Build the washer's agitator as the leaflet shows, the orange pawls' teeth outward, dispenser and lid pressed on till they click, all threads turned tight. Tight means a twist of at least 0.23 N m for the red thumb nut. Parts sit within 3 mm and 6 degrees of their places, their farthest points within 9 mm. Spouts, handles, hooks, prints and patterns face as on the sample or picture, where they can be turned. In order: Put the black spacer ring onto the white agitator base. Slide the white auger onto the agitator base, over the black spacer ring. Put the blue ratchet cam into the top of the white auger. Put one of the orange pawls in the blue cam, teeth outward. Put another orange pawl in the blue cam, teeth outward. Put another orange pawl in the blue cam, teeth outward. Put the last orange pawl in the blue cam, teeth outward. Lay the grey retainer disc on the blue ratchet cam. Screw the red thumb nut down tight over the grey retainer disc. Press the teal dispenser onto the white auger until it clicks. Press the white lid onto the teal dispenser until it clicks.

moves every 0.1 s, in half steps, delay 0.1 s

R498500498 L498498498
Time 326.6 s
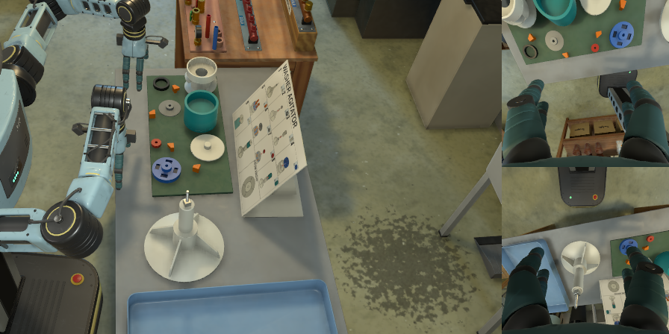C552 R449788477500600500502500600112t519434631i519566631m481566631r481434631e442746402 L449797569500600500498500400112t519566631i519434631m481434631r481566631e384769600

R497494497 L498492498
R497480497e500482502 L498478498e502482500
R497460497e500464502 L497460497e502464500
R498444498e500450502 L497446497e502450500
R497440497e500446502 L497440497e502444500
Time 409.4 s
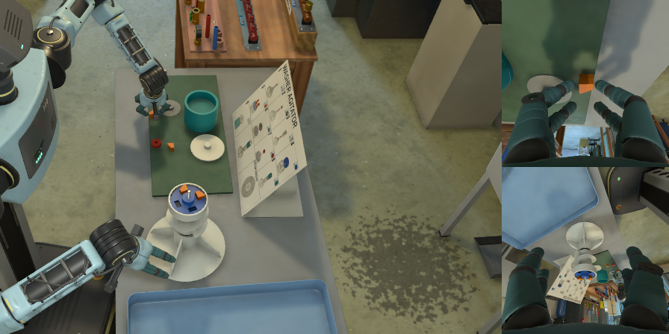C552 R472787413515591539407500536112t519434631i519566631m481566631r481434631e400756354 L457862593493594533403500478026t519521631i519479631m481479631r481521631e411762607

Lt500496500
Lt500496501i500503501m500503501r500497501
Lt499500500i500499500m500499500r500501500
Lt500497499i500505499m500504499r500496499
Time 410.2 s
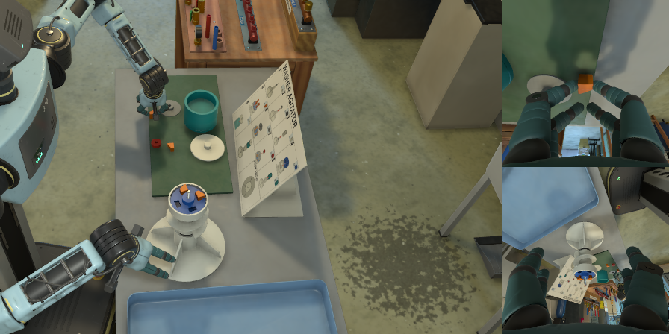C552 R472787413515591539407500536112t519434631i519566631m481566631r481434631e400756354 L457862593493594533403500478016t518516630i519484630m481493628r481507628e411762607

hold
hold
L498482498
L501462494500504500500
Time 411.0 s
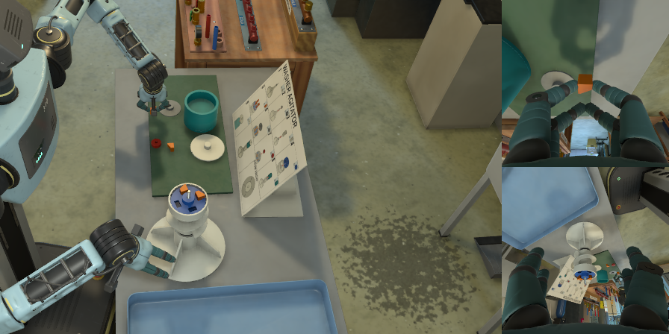C552 R472787414515591539407500536112t519434631i519566631m481566631r481434631e400756354 L459850588498594534400500493016t518515631i519484631m481494628r481507628e405761608

L545404405500570502500
L552410398500572500500
L558418395500570500500
L561422391500570500500
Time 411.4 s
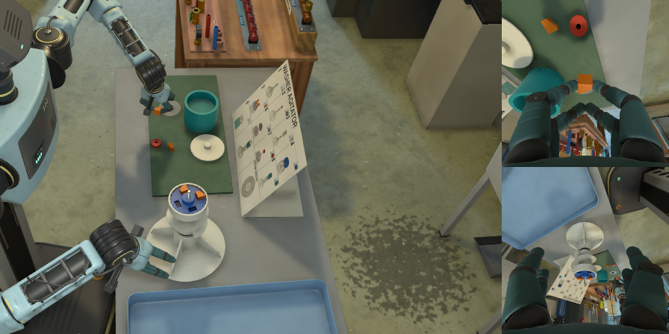C552 R472787413515591539407500536112t519434631i519566631m481566631r481434631e400756354 L467835572510594532405500531016t518515631i519484631m481494628r481507628e411760607

L559426389500568500500
L557428387500568500500
L550432382500566500500
L540432378500568500500i499513495
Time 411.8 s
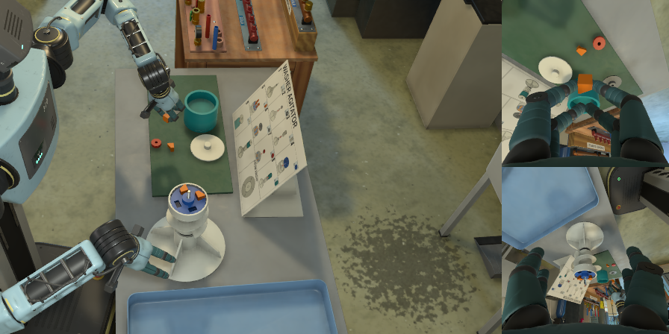C552 R472787413515591539407500536112t519434631i519566631m481566631r481434631e400756354 L477824554521594527423499564016t518515631i519484631m481494628r481507628e426758603

L529434375500570500500
L521432374498572500500
L513434373498574500500
L509434372498576500500e572464443
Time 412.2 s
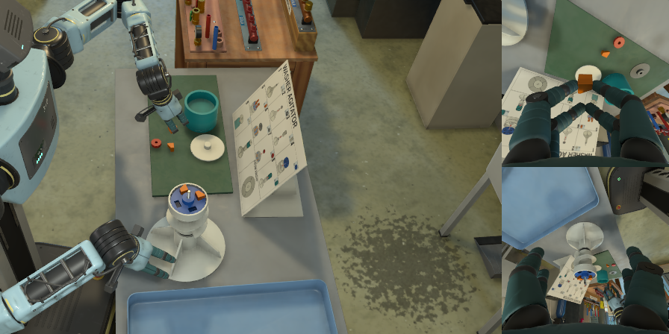C552 R472787413515591539407500536112t519434631i519566631m481566631r481434631e400756354 L481813534529594517453499588016t518515631i519484631m481494628r481507628e439755596

L511436372500578500500
L515438371500578500500
L521440370500578502500
L527444370498578502500
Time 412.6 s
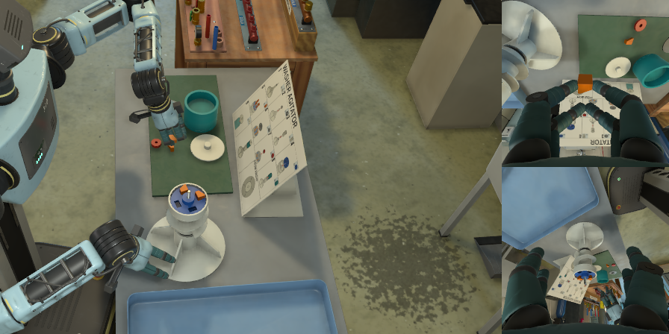C552 R472787413515591539407500536112t519434631i519566631m481566631r481434631e400756354 L484803512533594504494498600016t518515631i519484631m481494628r481507628e451749585

L534448369498576502500
L537452370498576500500e552478416
L540460368498574500500e548480412
L544466367498574500500
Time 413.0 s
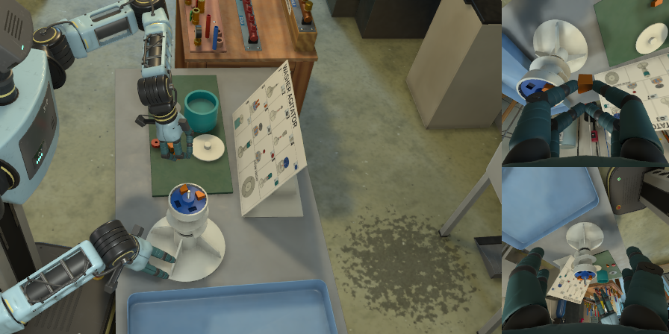C552 R472787413515591539407500536112t519434631i519566631m481566631r481434631e400756354 L490795491531595490536498593016t518515631i519484631m481494628r481507628e460745572

L544476365498574500500
L546488367498574500500
L542512379496570497500
L538534396496564497500
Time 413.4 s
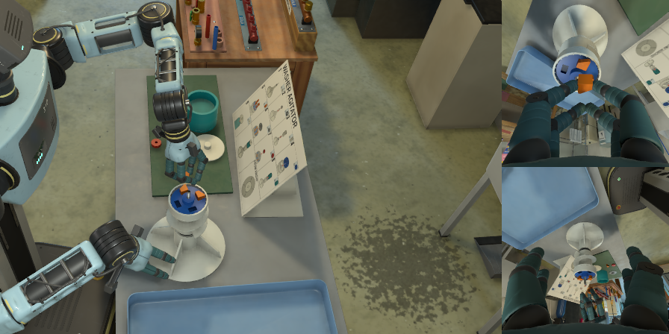C552 R472787413515591539407500536112t519434631i519566631m481566631r481434631e400756354 L497793469523595479570498571016t518515631i519484631m481494628r481507628e466746555

L526550427496552497500
L516554458498540498500
L508542483498524498500
L504522497
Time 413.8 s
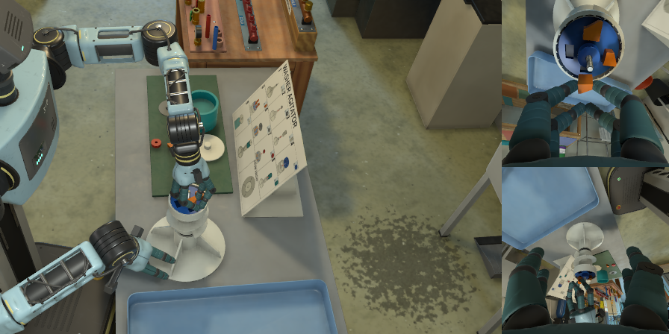C552 R472787413515591539407500536112t519434631i519566631m481566631r481434631e400756354 L500800459518595473586498551015t518516631i519484630m481494628r481507628e468751547

hold
hold
Li499513495
Li499513495
Li499513495
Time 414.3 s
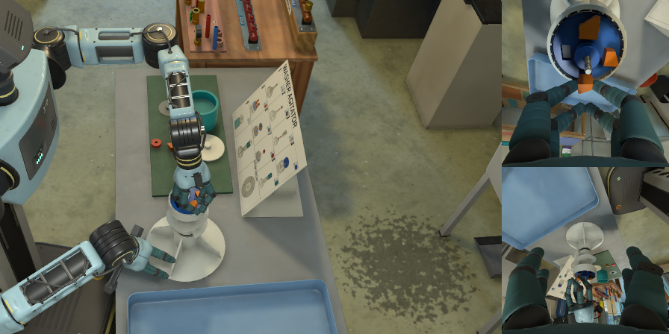C552 R472787413515591539407500536112t519434631i519566631m481566631r481434631e400756354 L500801459518594472587498550015t518516631i519484630m481494628r481507628e468752547

Li499513495
L499498506i499513495
Li499513495
Li499513495
Li498513495
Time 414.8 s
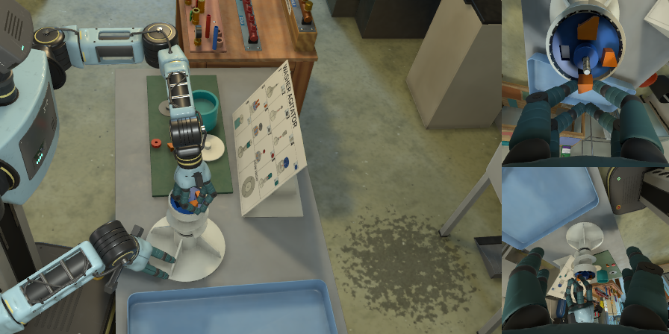C552 R472787413515591539407500536112t519434631i519566631m481566631r481434631e400756354 L501801459518594472587498550015t518516631i519484630m481494628r481507628e468752548

Li498513495
Li498513495
Li498513495
L496502503498502500500i498513495
L495510505494504497500i498513495e498502514
L493516505493504495500i498513495
L495520505i498513495
L496520503i498513495
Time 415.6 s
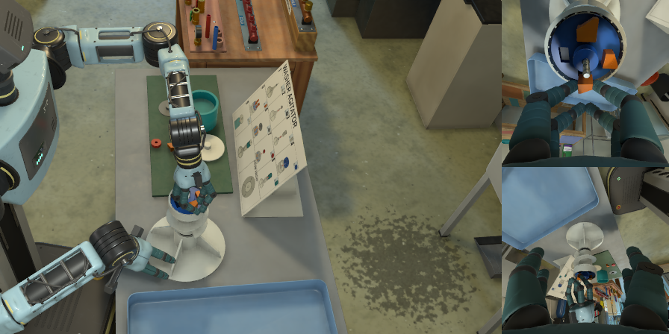C552 R472787413515591539407500536112t519434631i519566631m481566631r481434631e400756354 L500803459519593470587498549015t518516631i519484630m481494628r481507628e468752550

L496520501i498513495
L498516502500502500500i498513495
Li498513495
Li498513495
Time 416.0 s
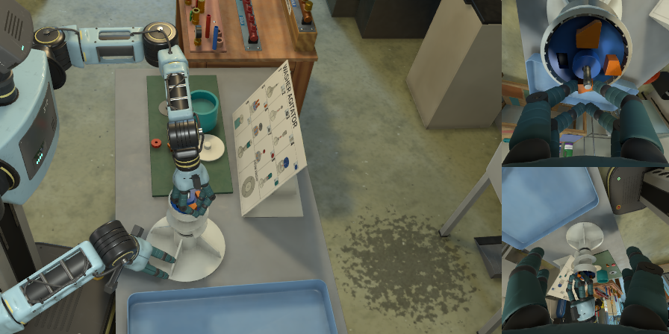C552 R472787413515591539407500536112t519434631i519566631m481566631r481434631e400756354 L500806459519593469588498548015t518516631i519484630m481494628r481507628e468754550

Li498512496
Li498512496
Li498512496
Lt500494498i498509497m500502499r500498499
Lt500498499i499503499m500501500r500499500
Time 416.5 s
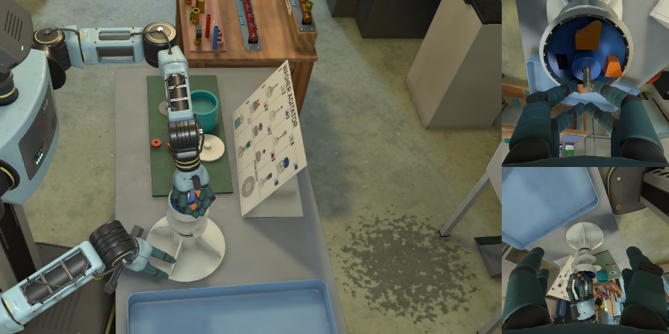C552 R472787413515591539407500536112t519434631i519566631m481566631r481434631e400756354 L500806459519593469588498548016t518515631i519484631m481494628r481507628e468754550

Lt500501500i500499500m500499500r500501500
Lt500503500i500497500m500497500r500503500
Lt500505500i500495500m500495500r500505500
Lt500507500i500492500m500489502r500511502
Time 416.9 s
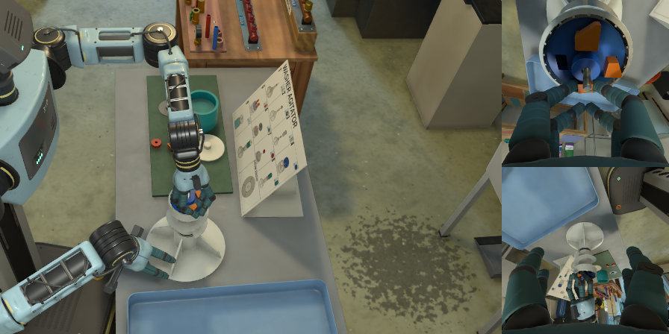C552 R472787413515591539407500536112t519434631i519566631m481566631r481434631e400756354 L500806459519593469588498548019t518518631i519482630m481492628r481509628e468754550

Lt500507501i500491501m500488503r500512503
Lt500506501i500491501m500490503
L498498502t500504500i500493501m500493502r500506502
L498484502i500494501r500504501
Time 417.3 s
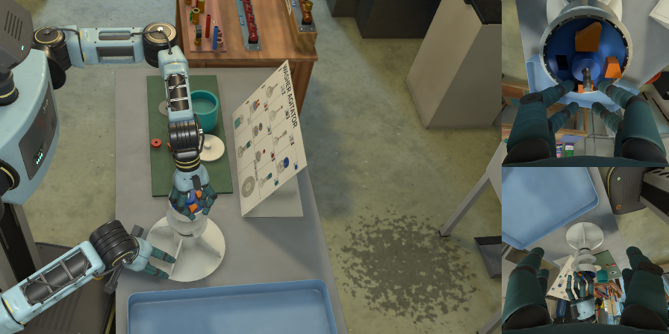C552 R472787413515591539407500536112t519434631i519566631m481566631r481434631e400756354 L500806459519593469588498548033t518525631i519475631m481480630r481520630e468754550

L497466506500498500500t500503500i500494501m500496501r500504501
L494440517504492503500t501500500m500497500r500503500
L487424535507484505500t500498500i500501500
L479432566511474508500i500505500
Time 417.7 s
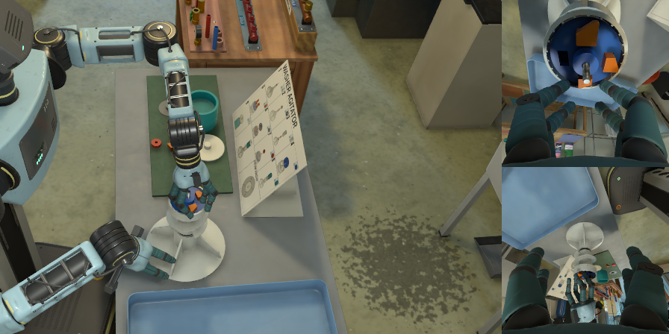C552 R472787413515591539407500536112t519434631i519566631m481566631r481434631e400756354 L500801461519594470587498550041t519527631i519470632m481476631r481524631e468750551

L471454595515468510500e483464552
L466484619516462514500
L463508630518460517500
L462530632518460518500
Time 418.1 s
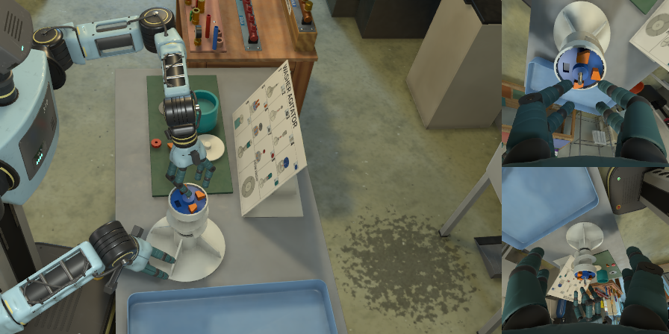C552 R472787413515591539407500536112t519434631i519566631m481566631r481434631e400756354 L496794475518596480577499564034t518525631i519475631m481476631r481524631e465746561

L462544632518460518500
L463554630517458520500e463516580
L463560628515458520500e459520577
L463566626515458522500e456522575
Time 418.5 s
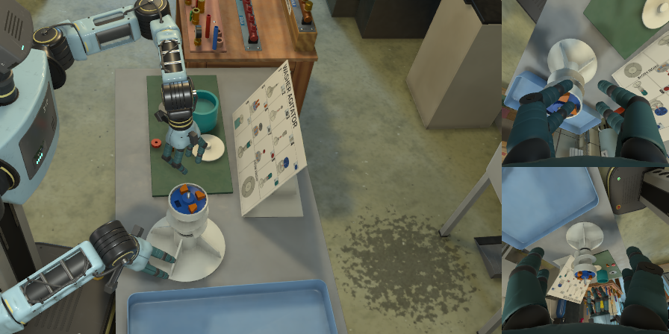C552 R472787413515591539407500536112t519434631i519566631m481566631r481434631e400756354 L490801496511599492561499579034t518525631i519475631m481476631r481524631e459749575

L463570626513458522500
L465576625513458524500
L466578621511458524500
L466582619509460523500
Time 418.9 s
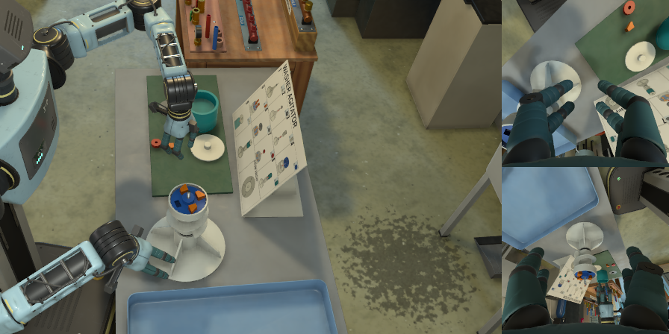C552 R472787413515591539407500536112t519434631i519566631m481566631r481434631e400756354 L485812516500600500541500591034t518525631i519475631m481476631r481524631e451754586

L467584615509460523500
L467588613507460523500
L469592609505458525500
L470596607503458525500
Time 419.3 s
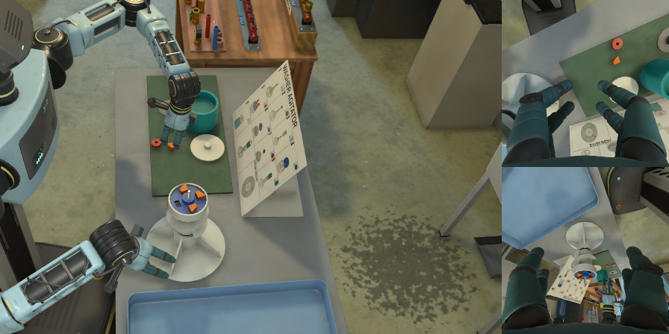C552 R472787413515591539407500536112t519434631i519566631m481566631r481434631e400756354 L479826534487599503520500598034t518525631i519475631m481476631r481524631e441759595

L472600601503458525500e460518527
L474604591501460522500
L477604580501462520500
L482592558500470516500
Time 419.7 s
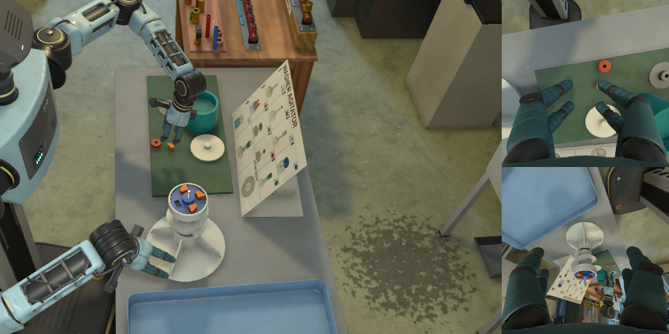C552 R472787413515591539407500536112t519434631i519566631m481566631r481434631e400756354 L475842550473596498496501600034t518525631i519475631m481476631r481524631e436763598

L489572539500476512500
L493544519
L497522508
L498506502500498500500
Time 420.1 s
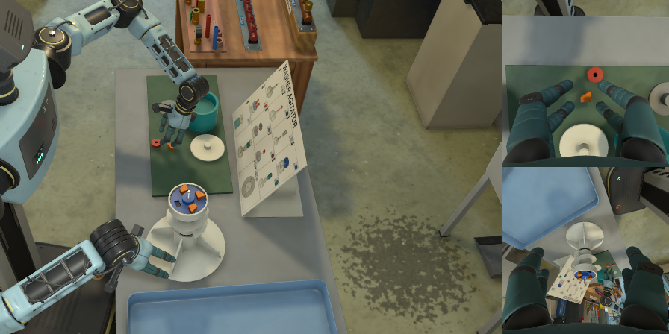C552 R472787413515591539407500536112t519434631i519566631m481566631r481434631e400756354 L473853556466594494484500599034t518525631i519475631m481476631r481524631e436766598

hold
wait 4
L498500498
L497500496
hold
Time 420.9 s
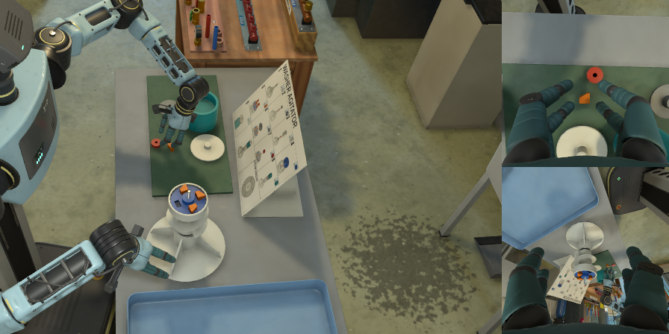C552 R472787413515591539407500536112t519434631i519566631m481566631r481434631e400756354 L473854556467594494483500599034t518525631i519475631m481476631r481524631e436766598

hold
L498498500
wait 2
L498510500
L498522502
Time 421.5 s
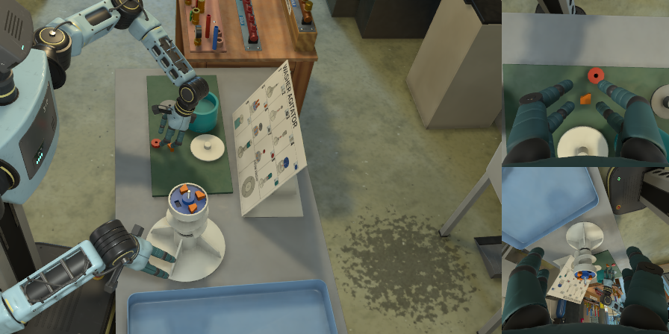C552 R472787413515591539407500536112t519434631i519566631m481566631r481434631e400756354 L473854556467594494483500599034t518525631i519475631m481476631r481524631e436766597

L498532502
L498534502
L498532500500502500500
L498528500
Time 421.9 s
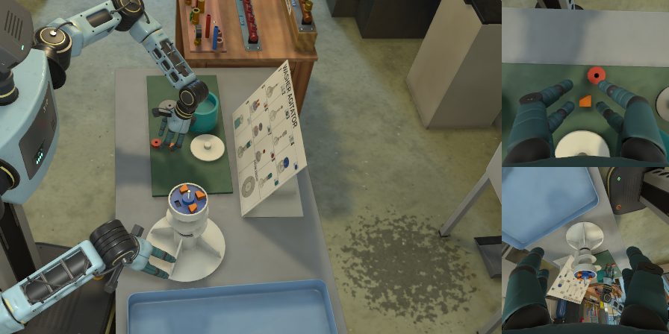C552 R472787413515591539407500536112t519434631i519566631m481566631r481434631e400756354 L473859556466594494483500599034t518525631i519475631m481476631r481524631e438768596

L498520500
L498510500500500500500
hold
Lt500494500i500506500m500506500r500494500
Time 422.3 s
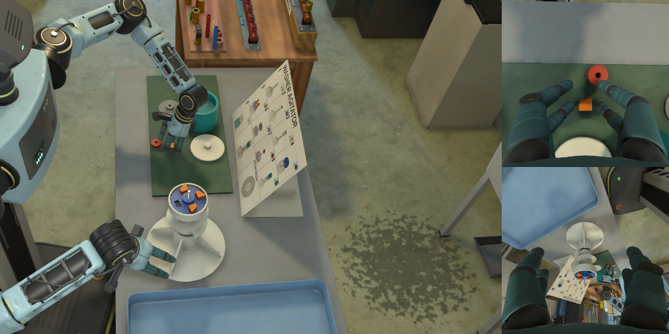C552 R472787413515591539407500536112t519434631i519566631m481566631r481434631e400756354 L473862556466594494484500599034t518525631i519475631m481476631r481524631e439769595

Lt500489500m500510500r500490500
Lt500495500i500506500m500505500r500495500
Lt500495500i500506500m500505500r500495500
Lt500499499i500502499m500502499r500498499
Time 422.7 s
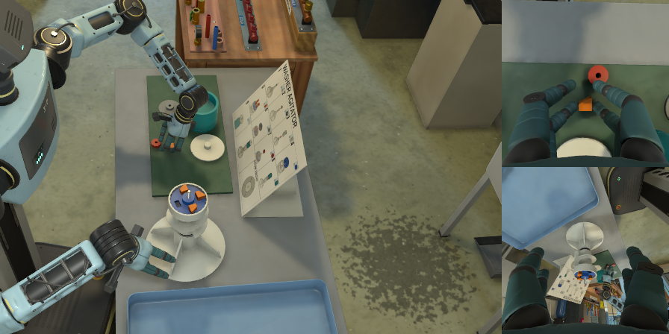C552 R472787413515591539407500536112t519434631i519566631m481566631r481434631e400756354 L473862556466594494484500599020t518517631i519481631m481482631r481518631e439769595

Lt500495499i500506498m500507498r500493498
Lt500493498i500510496m500511496r500489496
Lt500493497i500511495m500513495r500487495
Lt500495498i500508497
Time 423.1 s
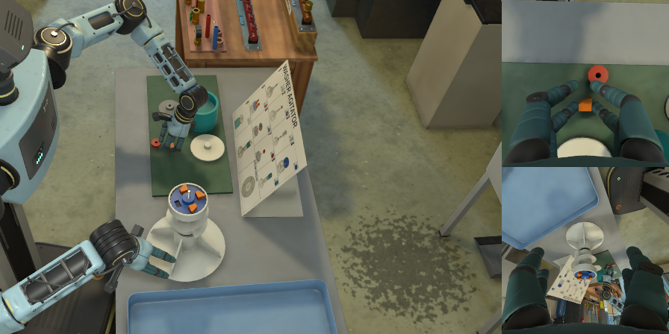C552 R472787413515591539407500536112t519434631i519566631m481566631r481434631e400756354 L473862556466594494484500599007t518511630i519488629m481484631r481516631e439769595

hold
hold
hold
L498482500
L498460498
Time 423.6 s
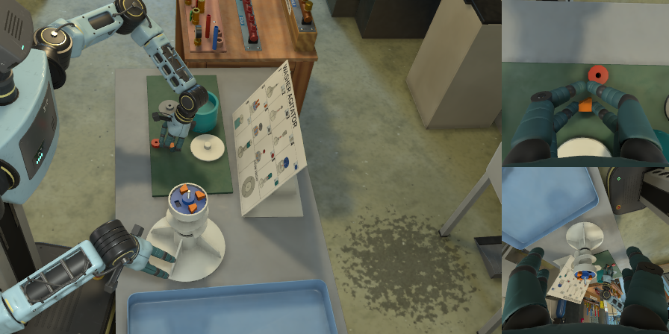C552 R472787413515591539407500536112t519434631i519566631m481566631r481434631e400756354 L473862556466594494484500599000t518508628i519493627m481484631r481516631e438769596

L502426488500498500500
L501400474500494500500
L504382452500492500500i500500499e497466506
L505376434500490502500t500501500i500499500r500489496e510464497
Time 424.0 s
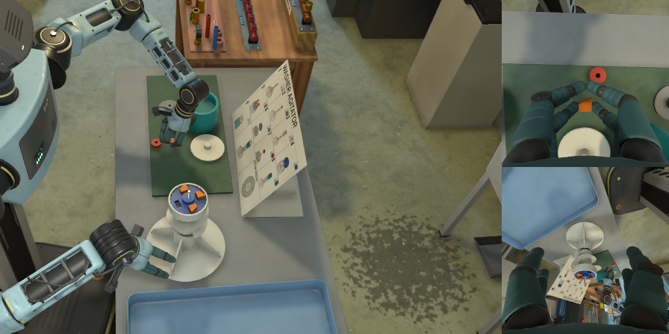C552 R472787413515591539407500536112t519434631i519566631m481566631r481434631e400756354 L473850554467594494482500598000t518508628i519493627m481484631r481516631e436765598

L509378418500490502500i500500501m500511496
L510386407500488502500t500500499i500501500m500512496r500488496
L512392397500488502500t500499500
L511398388500488502500
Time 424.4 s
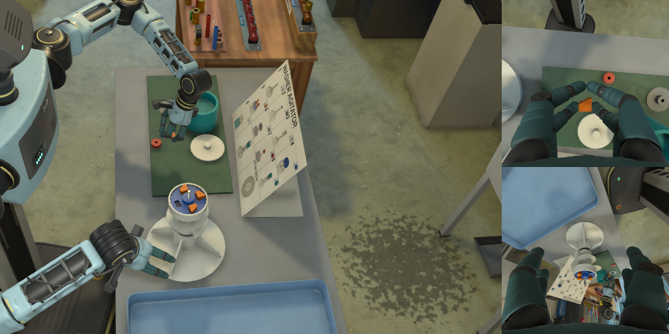C552 R472787413515591539407500536112t519434631i519566631m481566631r481434631e400756354 L475832541467594492476500597000t518509628i519493627m481484631r481516631e440760595

L511404384500490502500
L512408381500490500500
L512414377500490500500t500506503i500492504m500502501r500498501e568466428
L513418375500488500500
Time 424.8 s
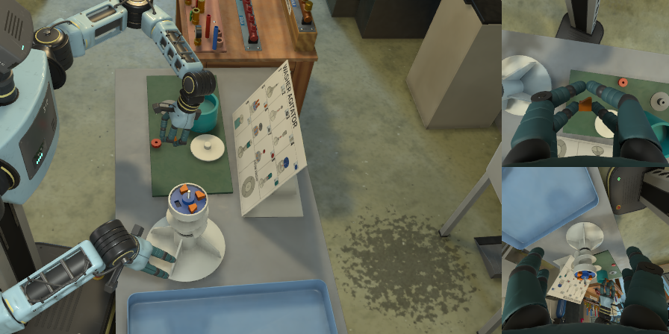C552 R472787413515591539407500536112t519434631i519566631m481566631r481434631e400756354 L478816522467594491471499596000t518508628i519493627m481484631r481516631e451756586

L511424372498488502500m500503500
L513430371498488502500m500504499r500496499
L514436367498490500500m500505499
L514442365498490500500r500495498
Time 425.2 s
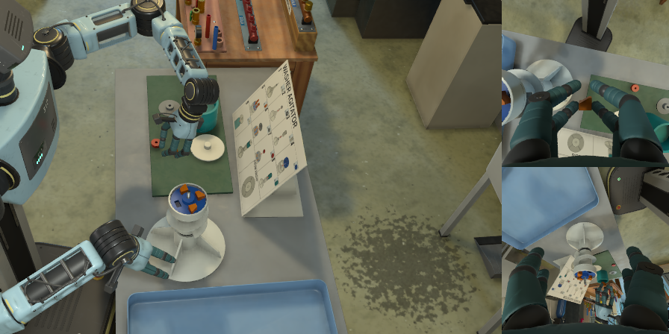C552 R472787413515591539407500536112t519434631i519566631m481566631r481434631e400756354 L480804502467594489465499594012t518514631i519486631m481483632r481517632e461751572

L514450361498490500500m500505498e544474381
L514460361498488500500m500506498r500495498e534474379
L514480367498488498500r500494498
L512500381498490498500m500506498
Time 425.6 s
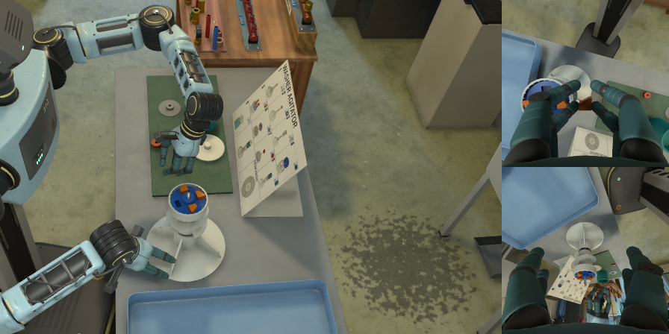C552 R472787413515591539407500536112t519434631i519566631m481566631r481434631e400756354 L483796479467594487460499591012t518514631i519486631m481484632r481517632e467747552

L510522411498492498500m500507498r500493498
L505536444498494500500m500507497
L503532474m500508497r500493497
Lr500492497
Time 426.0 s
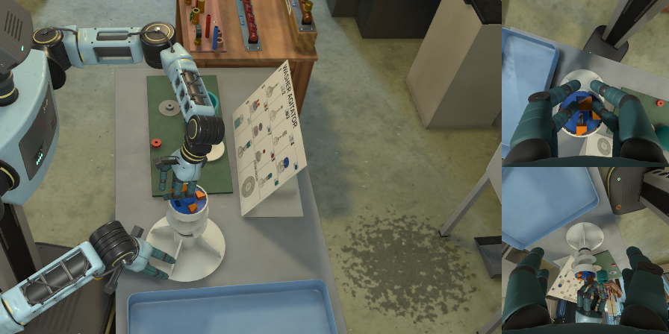C552 R472787413515591539407500536112t519434631i519566631m481566631r481434631e400756354 L484799464468594486456498590012t518514631i519486631m481484632r481516632e469749541

L500508500498498498500m500508497
Lr500491497
Lm500509497
hold
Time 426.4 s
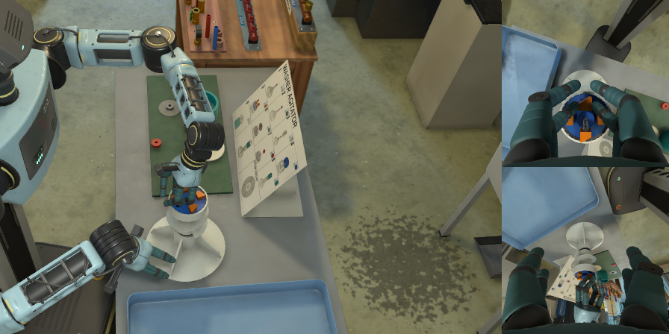C552 R472787413515591539407500536112t519434631i519566631m481566631r481434631e400756354 L485801464468594485455499589012t518514631i519486631m481484632r481516632e469749541

Lr500490497
L497504504r500490496
L499510506m500510496
L499518506r500489496
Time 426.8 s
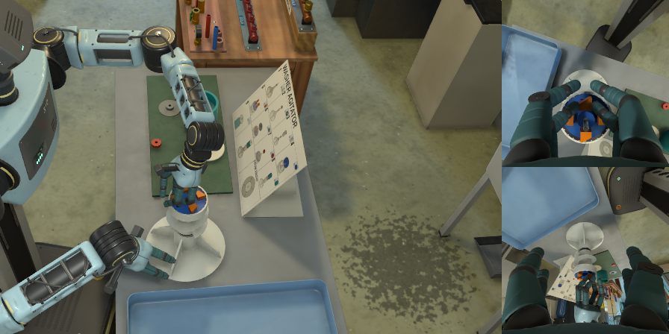C552 R472787413515591539407500536112t519434631i519566631m481566631r481434631e400756354 L485802464469594485455499589012t518514631i519486631m481484632r481516631e469750541

L499520504500498500500
L498520502m500511496r500489496
L498518502
L498516502r500488496
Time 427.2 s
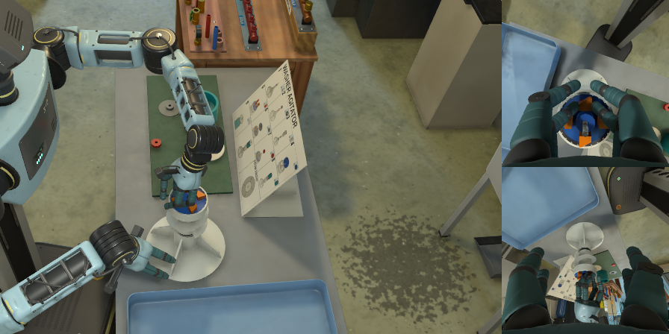C552 R472787413515591539407500536112t519434631i519566631m481566631r481434631e400756354 L485805464469594485454499589012t518514631i519486631m481484631r481516631e469751542

Lm500512496
hold
Lr500487496
Lm500513496
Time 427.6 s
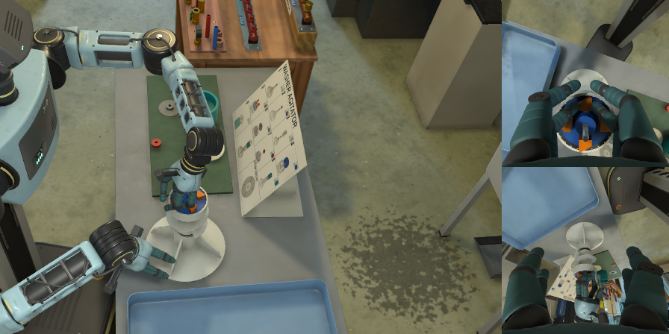C552 R472787413515591539407500536112t519434631i519566631m481566631r481434631e400756354 L485806464469594484454499589012t518514631i519486631m481484631r481516631e469752542

hold
Lt500506500i500494500m500507496r500493496
Lt500514500i500486500m500497497r500503497
Lm500495497r500505497
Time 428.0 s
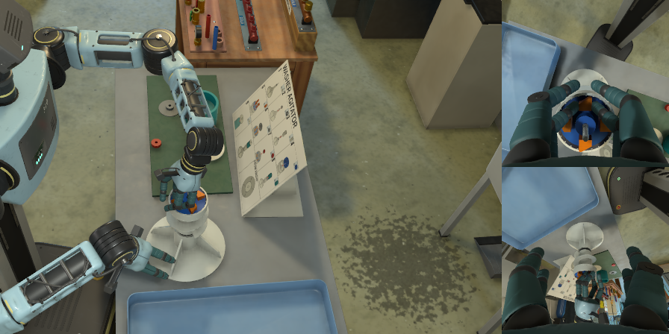C552 R472787413515591539407500536112t519434631i519566631m481566631r481434631e400756354 L485806464469594484454499589023t518520631i519481631m481484630r481517631e469752542

Lm500493498r500506498
Lm500492500r500508500
Lm500492502r500508502
L497496504m500494502
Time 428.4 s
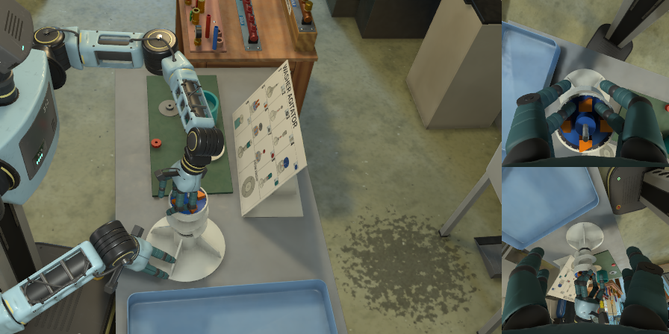C552 R472787413515591539407500536112t519434631i519566631m481566631r481434631e400756354 L485806464469594484454499589040t518528631i519472631m481476629r481524629e469752542

L497482506r500504502
L496466514t500501500i500499500m500497501r500503501
L495458538500504498500e496476528
L493460568503510496500e491474555
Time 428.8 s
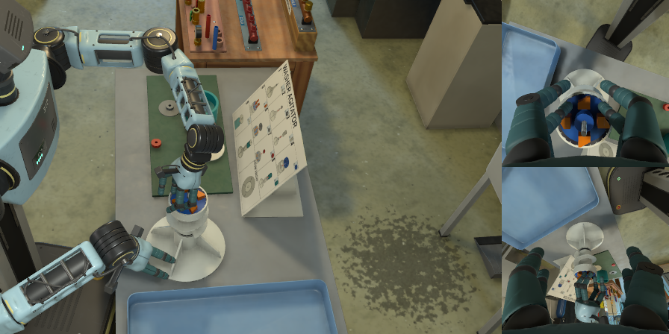C552 R472787413515591539407500536112t519434631i519566631m481566631r481434631e400756354 L485803466469594485454500589041t518529631i519471631m481472631r481528631e469750544

L490472604503516494500e485478585
L487484629503520492500e478488602
L487496646503522492500e469494615
L486504651505524493500
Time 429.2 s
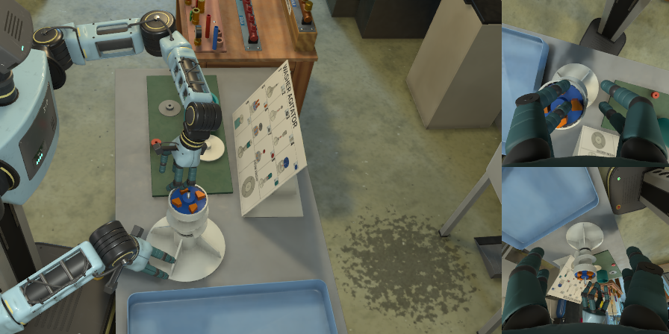C552 R472787413515591539407500536112t519434631i519566631m481566631r481434631e400756354 L484799483472595488463500593042t518529631i519471631m481471631r481529631e465747559

L486512651505526493500
L486516651505526493500
L486522651503526490500
L486526649503524490500e428514601
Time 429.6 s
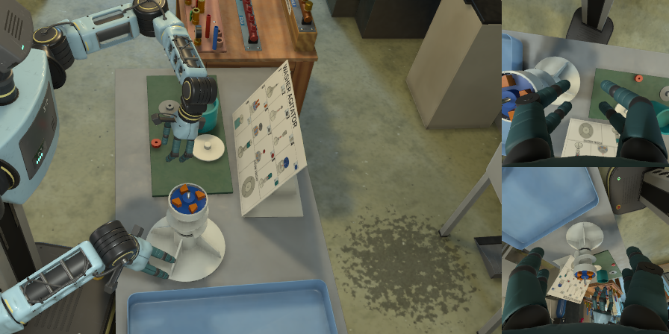C552 R472787413515591539407500536112t519434631i519566631m481566631r481434631e400756354 L482801507475597493476500597042t518529631i519471631m481471631r481529631e457749578

L484530649503524490500e421514594
L484532649503524492500
L486536648503526492500
L486540648503526492500
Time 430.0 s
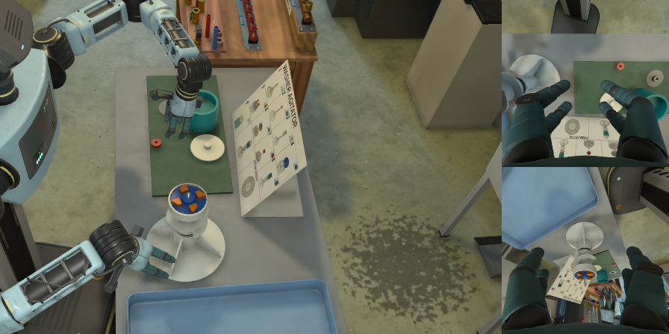C552 R472787413515591539407500536112t519434631i519566631m481566631r481434631e400756354 L480806531480598497489501599042t518529631i519471631m481471631r481529631e443752593

L487544646503526490500
L485548645503524490500
L485552643501524490500
L485558641501524490500
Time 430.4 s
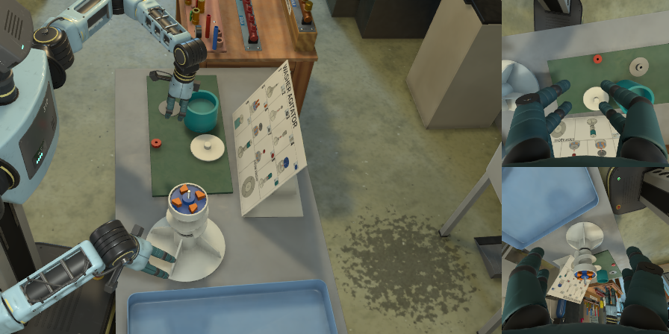C552 R472787413515591539407500536112t519434631i519566631m481566631r481434631e400756354 L479814554485599500502501600042t518529631i519471631m481471631r481529631e427756603

L486564637501526490500
L486570635501526490500
L487578631501526490500
L487586627501524490500
